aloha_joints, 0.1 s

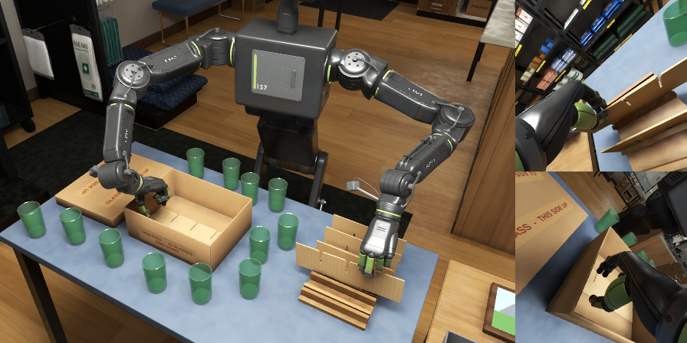R joints 89 30 -124 57 -45 93 23, 482 -248 79, -3 15 -99, -99 16 5, 47, tips 15 16 124, 24 77 125, 6 78 125, -10 40 66, -21 39 60. L joints 57 72 -68 100 57 -46 25, 541 380 124, 6 7 -100, -98 18 -4, 0, tips 14 -40 124, 23 -54 125, 5 -54 125, -10 -43 56, -22 -42 51. Torso joints 466. Base. Camera 1361 344 981, -77 -24 -60, -33 95 3
[0.986, 1.248, -1.181, 1.746, 1.002, -0.799, 0.440, 0.00, 0.014, -0.040, 0.124, 0.023, -0.054, 0.125, 0.005, -0.054, 0.125, -0.010, -0.043, 0.056, -0.022, -0.042, 0.051, 1.562, 0.516, -2.159, 0.990, -0.782, 1.625, 0.406, 0.49, 0.015, 0.016, 0.124, 0.024, 0.077, 0.125, 0.006, 0.078, 0.125, -0.010, 0.040, 0.066, -0.021, 0.039, 0.060, 0.466, 0.000, 0.000, 0.000]

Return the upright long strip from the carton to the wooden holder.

[0.974, 1.246, -1.184, 1.742, 0.990, -0.786, 0.448, 0.00, 0.014, -0.052, 0.120, 0.022, -0.048, 0.123, 0.005, -0.047, 0.122, -0.010, -0.044, 0.055, -0.021, -0.042, 0.051, 1.561, 0.516, -2.159, 0.989, -0.783, 1.625, 0.405, 0.49, 0.015, 0.016, 0.124, 0.024, 0.077, 0.125, 0.006, 0.078, 0.125, -0.010, 0.040, 0.065, -0.021, 0.039, 0.060, 0.466, 0.000, 0.000, 0.000]
